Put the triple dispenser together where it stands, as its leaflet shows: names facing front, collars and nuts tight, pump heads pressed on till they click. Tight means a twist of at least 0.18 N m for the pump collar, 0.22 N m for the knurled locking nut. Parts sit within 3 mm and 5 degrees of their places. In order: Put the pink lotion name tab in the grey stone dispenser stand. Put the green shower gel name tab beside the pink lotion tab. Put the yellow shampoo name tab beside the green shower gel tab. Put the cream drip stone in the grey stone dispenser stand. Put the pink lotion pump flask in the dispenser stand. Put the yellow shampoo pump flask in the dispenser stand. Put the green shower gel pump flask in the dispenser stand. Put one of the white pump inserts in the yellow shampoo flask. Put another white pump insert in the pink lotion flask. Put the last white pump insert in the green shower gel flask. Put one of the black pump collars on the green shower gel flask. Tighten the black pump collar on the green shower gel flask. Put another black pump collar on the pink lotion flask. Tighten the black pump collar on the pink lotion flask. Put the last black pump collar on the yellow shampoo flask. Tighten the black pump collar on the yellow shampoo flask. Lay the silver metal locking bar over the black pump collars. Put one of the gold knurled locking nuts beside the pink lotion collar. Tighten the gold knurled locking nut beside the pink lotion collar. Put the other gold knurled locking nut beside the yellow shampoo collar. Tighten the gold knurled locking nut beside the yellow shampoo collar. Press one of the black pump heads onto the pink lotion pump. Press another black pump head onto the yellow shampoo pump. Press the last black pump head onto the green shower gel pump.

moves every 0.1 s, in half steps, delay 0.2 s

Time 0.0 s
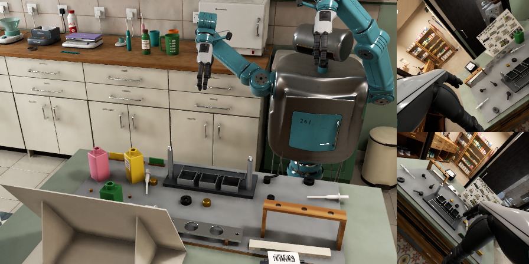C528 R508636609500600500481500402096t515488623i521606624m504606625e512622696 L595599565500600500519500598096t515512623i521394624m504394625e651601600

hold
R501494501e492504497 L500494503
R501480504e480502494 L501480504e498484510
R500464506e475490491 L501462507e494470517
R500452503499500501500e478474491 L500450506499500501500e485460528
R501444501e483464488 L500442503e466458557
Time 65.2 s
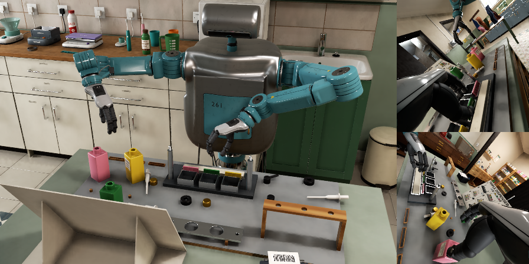C528 R421661558500600501550500413063t515509624i524586625m507588625e400636645 L521681557472595486585532542033t515477624i523429625m506429625e620615554

R476538486498502500500t500503500i500495500m500495500 L595450453507496488500t500501500e595462581
R488516495t500502500i500498500m500495500 L593450453507496488500e588484579
R496504499t500503500i500499500m500497500 L591450454505496488500e580512570
Rt500506499i499495499m500496499 L591452454505498488500e573546558
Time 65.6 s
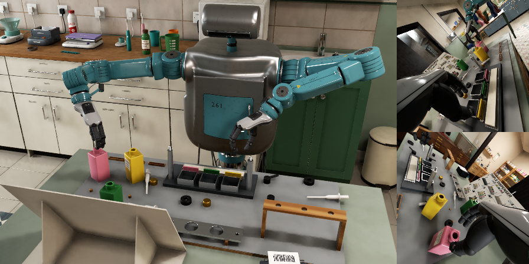C528 R414670554501600500550500413046t515516624i524576625m507578625e400639643 L541671547480597490586523546033t515477624i523429625m506429625e641607571

Rt500501500i500499500m500499500 L595454453507498488500e562560548
Ri500501500 L598452454509498485500e547556538
L600452454507498486500e528536530
L599452452507498486500e516514523
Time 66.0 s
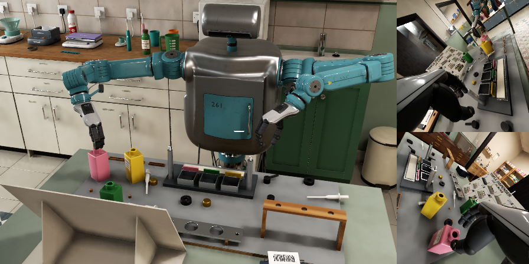C528 R414670554500600500549500413041t515519624i524574625m507575625e400639644 L562660538487599494586514548034t515478624i523429625m506429625e654618582

L595452453507498486500e511500518
L586458457507498488500
L575464464505498488500
L555474473504498491500
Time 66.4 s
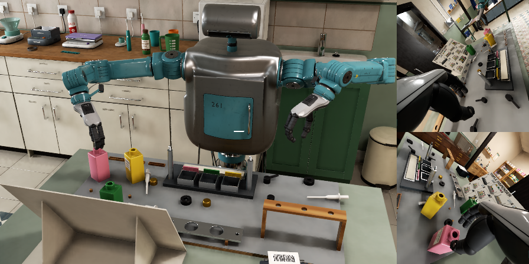C528 R414670554500600500549500413042t515518624i524575625m507576625e400639644 L582650528495600498587505550034t515478624i523429625m506429625e657620586

L533484483502498493500
L515492492
L505498497
hold
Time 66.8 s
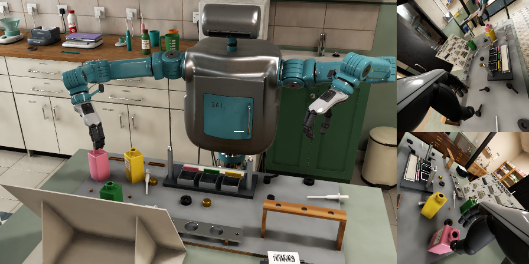C528 R414670554500600500549500413042t515518624i524575625m507576625e400639644 L590646524499600500586500551034t515478624i523429625m506429625e657619586

hold
R500510500500498500500
R500522500
R500528500500496502500
R498526500500496502500
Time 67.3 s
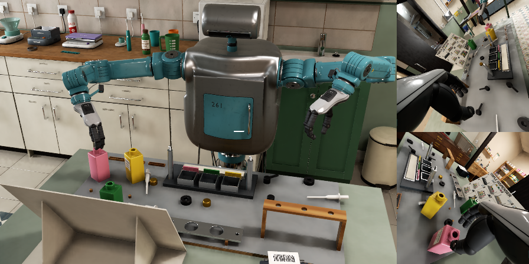C528 R414671554500600500550500413042t515518624i524575625m507576625e400639644 L590646524500600500586500551034t515478624i523429625m506429625e657619586

R500518500
hold
R500500500
hold
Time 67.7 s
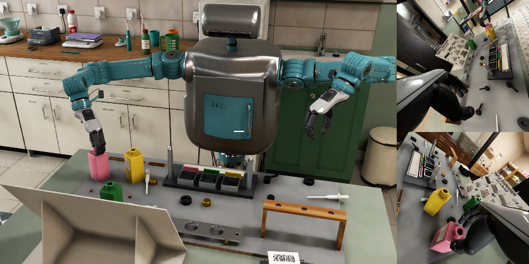C528 R414676554500600500552500414042t515518624i524575625m507576625e400640644 L590646524500600500586500551034t515478624i523429625m506429625e657619586

Rt500503500i500498500m500497500
R500500500t500508500i500492500m500492500
R500502500t500512500i500489500m500488500
Rt500511500i500489500m500489500
Rt500503499i500498499m500498499
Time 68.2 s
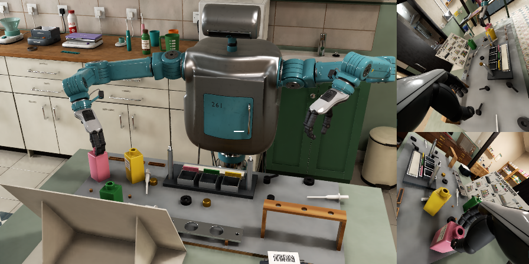C528 R414676554500600500552500414028t515525624i524568625m507568625e400640644 L590646524500600500586500551034t515478624i523429625m506429625e657619586

Rt501509497i499497499m500497498
Rt501516495i499494498m499494497
Rt501516495i499492498m499492497
R500498500
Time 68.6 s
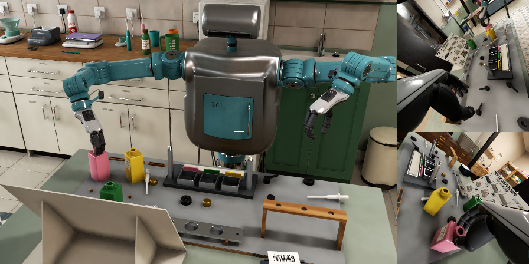C528 R414676554500600500552500414020t516530623i524565625m506565625e400640644 L590646524500600500586500551034t515478624i523429625m506429625e657619586

R500492498i499491498m500492497
R501482496500498500500
R508464483500496500500
R515446469500494500500
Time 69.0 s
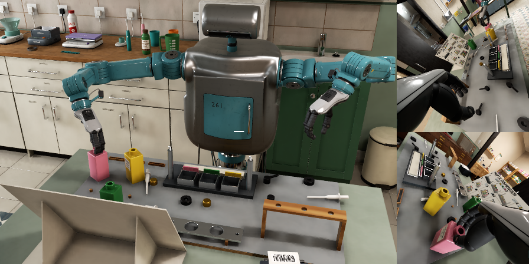C528 R414675554500600500552500415019t515531623i524564625m506564625e400640643 L590646524500600500586500551034t515478624i523429625m506429625e657619586

R522430449500490500500e512482427
R531420436500486500500
R544422431500486500500
R558432436500486500500
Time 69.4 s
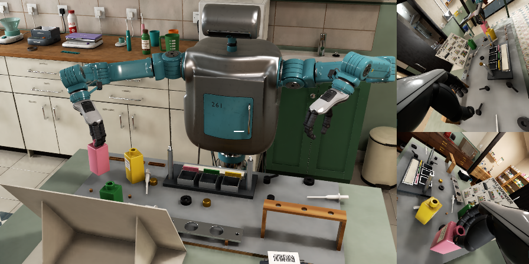C528 R419660544500600500558500419019t515531623i524564625m506564624e403637629 L590646524500600500586500551034t515478624i523429625m506429625e657619586

R575452448500484500500
R595470461500484500500
R611486474500484500500
R621496479498484500500e528494456
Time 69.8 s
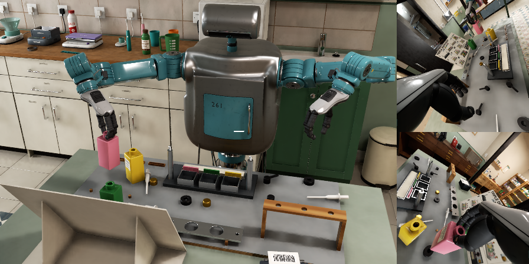C528 R435650533500600501567500426019t515531623i524564625m506564624e410633612 L590646524500600500586500551034t515478624i523429625m506429625e657619586

R624500483498484500500e530494457
R624500485500484500500e536498456
R620508492500484500500e537502458
R613518504500484498500e530506465
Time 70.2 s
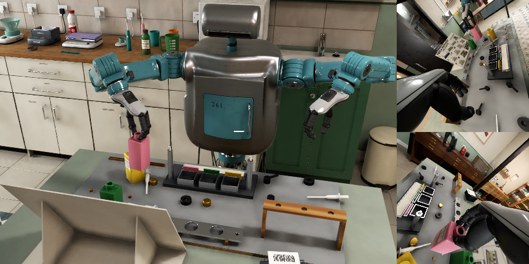C528 R461649529499600500576501435019t515531623i524564625m506564624e418632602 L590646524500600500586500551034t515478624i523429625m506429625e657619586

R598534527500482498500
R582548545500484498500
R566556555500486498500
R552554557500486500500
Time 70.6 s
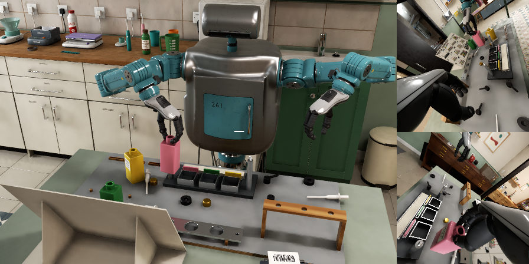C528 R483656534499600500583500444019t515531623i524564625m506564624e421635598 L590646524500600500586500551034t515478624i523429625m506429625e657619586

R536540542502490500500
R521524526501494498500
R509512512
hold
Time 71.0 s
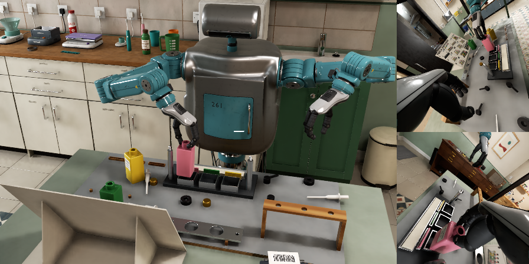C528 R491665543500600500587500451019t515531623i524564625m506564624e420641600 L590646524500600500586500551034t515478624i523429625m506429625e657619586

hold
R500500500
hold
hold
R498504500501500498500
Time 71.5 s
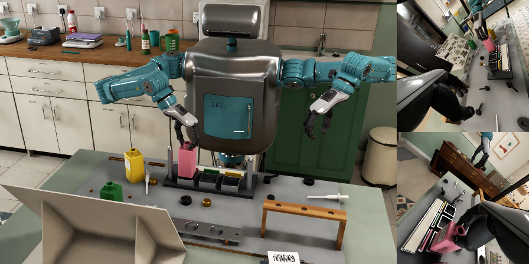C528 R492665544500600500587500451019t515531623i524564625m506564624e420641600 L590646524500600500586500551034t515478624i523429625m506429625e657619586

R496510501501500496500
R496512501
R498510500
R500506500502500500500
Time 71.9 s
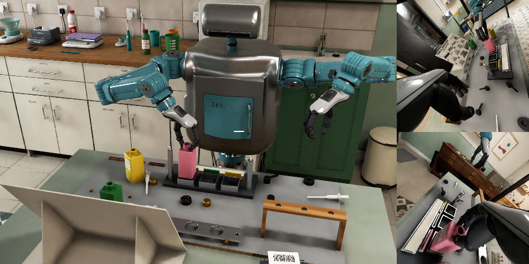C528 R491667544502600501587498451019t515531623i524564625m506564624e419643601 L590646524500600500586500551034t515478624i523429625m506429625e657619586

hold
hold
R500508500
R500518500
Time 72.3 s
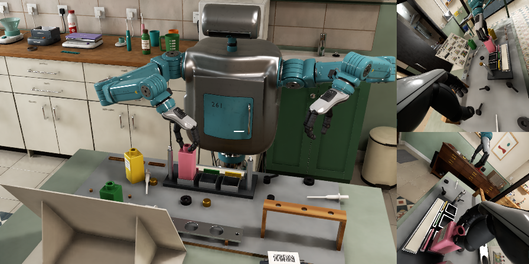C528 R491668544503600501587498451019t515531623i524564625m506564624e419643601 L590646524500600500586500551034t515478624i523429625m506429625e657619586

R500522500i498491497m500493498
R500520500
hold
hold
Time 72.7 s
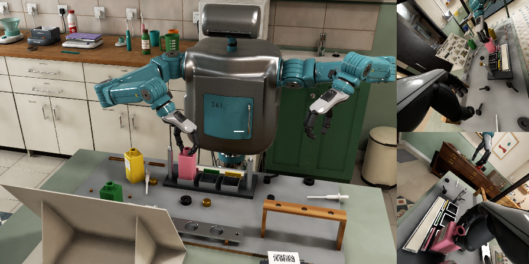C528 R491672544503600501587498451019t515530623i524564625m506564625e419645601 L590646524500600500586500551034t515478624i523429625m506429625e657619586

R500500500
hold
Rt501511497i499493498m500495498
Rt500504499i500498499m500498499
R500502500t500499500i500501500m500501500
Rt500499500i500501500m500501500
Rt500499500i500502500m500502500
R500498500t500498500i500503500m500503500
R500492500t500494500i500506500m500506500
R500482500t500491500i500508500m500508500
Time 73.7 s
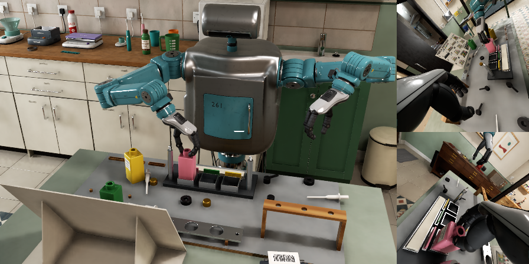C528 R491673544503600501587498451023t515528624i524566625m506566625e419645602 L590646524500600500586500551034t515478624i523429625m506429625e657619586

R498474500500498500500e500482498
R494470501500492500500e500480498
R484468502498484500500
R470468504500470500500i500501500m500501500
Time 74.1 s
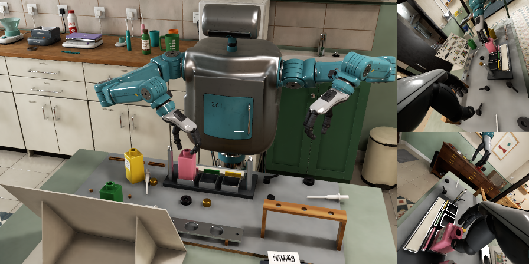C528 R491668544502600501588499452040t515520624i524574625m506574625e419642601 L590646524500600500586500551034t515478624i523429625m506429625e657618586

R452472506500454500500
R438476510500440500500
R431482512500432502500
R427488513499428502500
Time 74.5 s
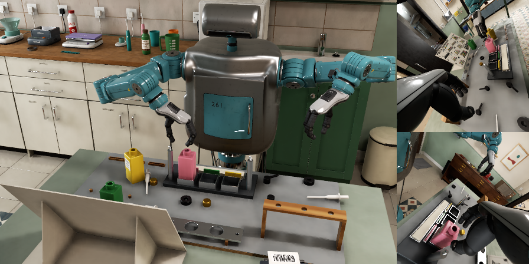C528 R483662545502600501597498477042t515519624i524575625m506575625e419641601 L590646524500600500586500551034t515478624i523429625m506429625e657618586

R425494513498428500500
R425504513500428502500e514480484
R429514512500426502500e513464484
R433524511499428502500e509452487
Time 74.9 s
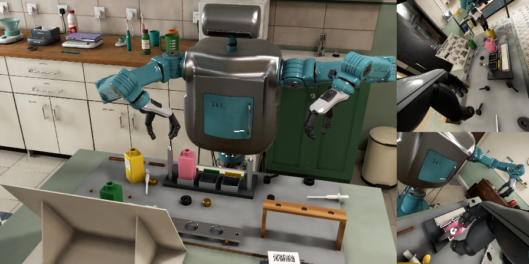C528 R467660548502600501595498530042t515519624i524575625m506575625e422638597 L590646524500600500586500551034t515478624i523429625m506429625e657619586

R435532511499430502500e507438496
R441534511499436502500e510434498
R447532510499444502500e512444497
R462524506499458502500e512460497
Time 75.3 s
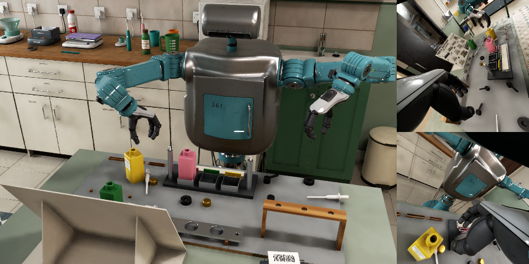C528 R453666550501600500567499574042t515519624i524575625m506575625e424626596 L590646524500600500586500551034t515478624i523429625m506429625e657619586

R476514504498474500500e506478499
R488506503500488500500e502494500
R496502501e502498500
hold
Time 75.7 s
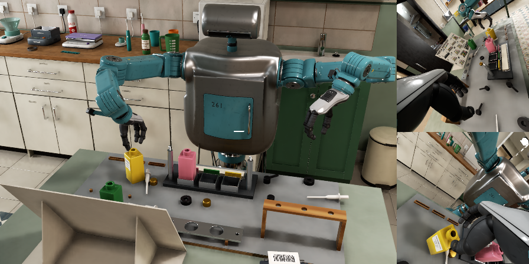C528 R446670551501600499545500589042t515519624i524575625m506575625e425621596 L590646524500600500586500551034t515478624i523429625m506429625e657619586

hold
hold
R500512500
R500524500500498500500
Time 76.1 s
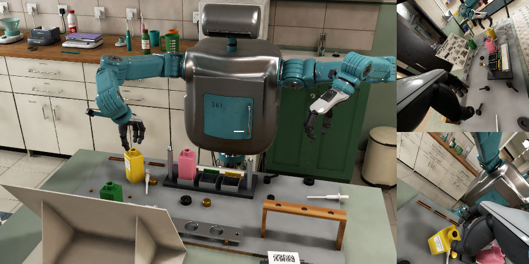C528 R445670551500600500545500589042t515519624i524575625m506575625e425621596 L590646524500600500586500551034t515478624i523429625m506429625e657619586

R500530500
R502526500
R502516500
hold
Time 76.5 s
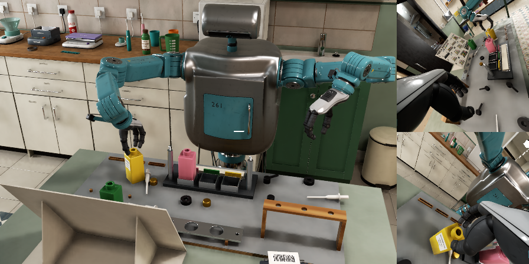C528 R446675551500600500544500590042t515519624i524575625m506575625e425624595 L590646524500600500586500551034t515478624i523429625m506429625e657619586

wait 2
R498500500t500505500i500495500m500495500
R498502500t500510500i500490500m500489500
R500502500t500511500i500489500m500489500
Rt500509500m500495500
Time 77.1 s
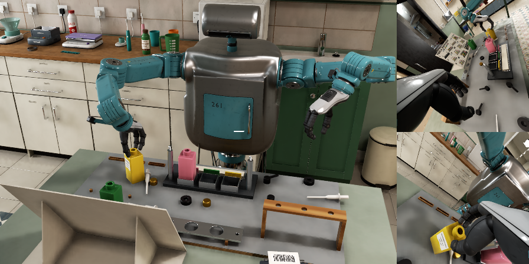C528 R446676551500600500544500590036t515521624i524572625m506573625e425624595 L590646524500600500586500551034t515478624i523429625m506429625e657619586

Rt500502500i500496500m500495500
Ri499499499m500498499
Rt501508498i499496499m500495498
Rt502516495i498493498m500493497
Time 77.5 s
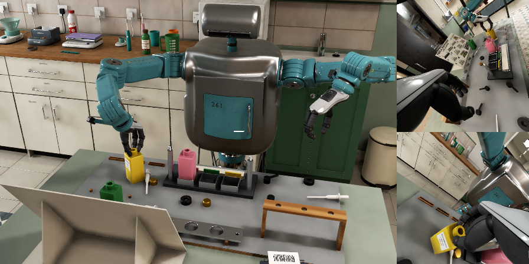C528 R446676551500600500544500590022t515528624i524565625m506565626e425624595 L590646524500600500586500551034t515478624i523429625m506429625e657619586

R500496500t502516495
R500488500t502516495i499491497m499491497
R500474500
R501466498t501515496
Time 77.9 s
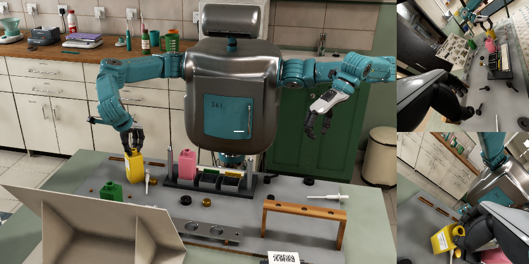C528 R446676551500600500544500590020t515530624i523565625m507564625e425624595 L590646524500600500586500551034t515478624i523429625m506429625e657619586

R504460491500506500500e513474495
R507456480500514500500e524464490
R516460459500530500500e539476476
R526468440500546500500e552494462
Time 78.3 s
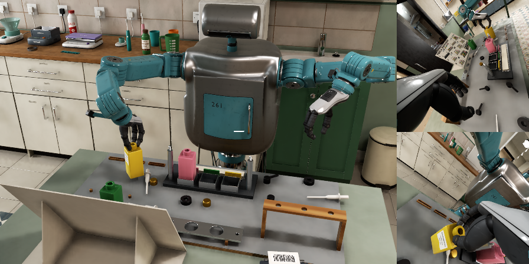C528 R446668550500600500547500588019t516529624i524564625m506563625e428619594 L590646524500600500586500551034t515478624i523429625m506429625e657618586

R535476427500560500500t500516495i498492498m500493497e561502457 L500500500
R547480424499568502500
R562486437499570502500
R576492450500572500500
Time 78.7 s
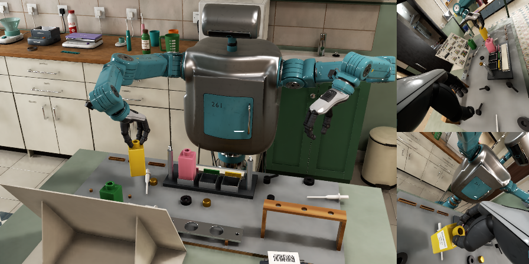C528 R452662537500600500576500565019t516529624i524564625m506563625e440618586 L590646524500600500586500551034t515478624i523429625m506429625e657619586

R588498463500572500500e465498523
R598498473498572499500e454496528
R602498480498572499500
R603498482498574499500
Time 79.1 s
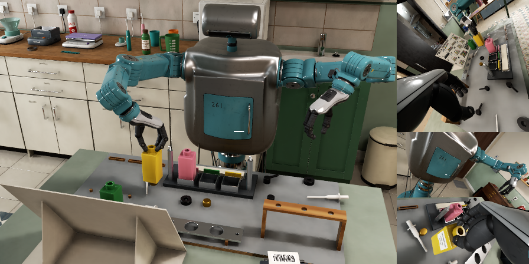C528 R470661527499600501598501518019t515529624i523564625m506563625e436618588 L590646524500600500586500551034t515478624i523429625m506429625e657619586

R602502488498574499500
R602502496498572499500e503448520
R601506509498572499500e523424519
R601510522498572499500e551402520
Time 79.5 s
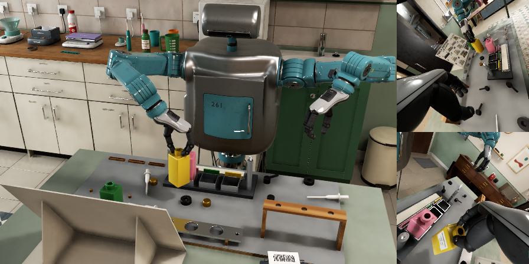C528 R491661523498600501593502464019t515529624i523564625m506563625e435610592 L590646524500600500586500551034t515478624i523429625m506429625e657619586

R599510532498570499500e588384523
R594512538498568499500t499516495e636374531
R586512536498562499500e656394536
R574510531498556499500e648430536
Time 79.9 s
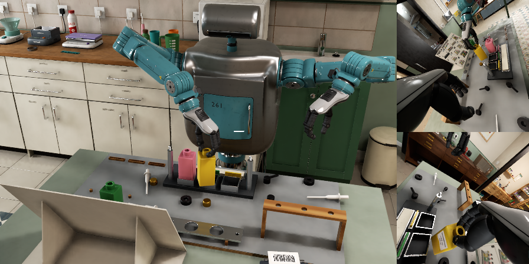C528 R513663528499600501562501422019t515529624i523564625m506563625e455587596 L590646524500600500586500551034t515478624i523429625m506429625e657619586

R553508522500542498500e608464528
R533506514500526498500e565484519
R514502507500512500500
R505500503500504500500
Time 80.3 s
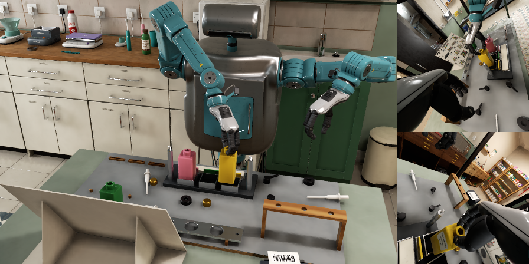C528 R527665534499600500531500405019t514529624i523564625m506563625e478577602 L590646524500600500586500551034t515478624i523429625m506429625e657619586

hold
hold
hold
R500506502498498500500
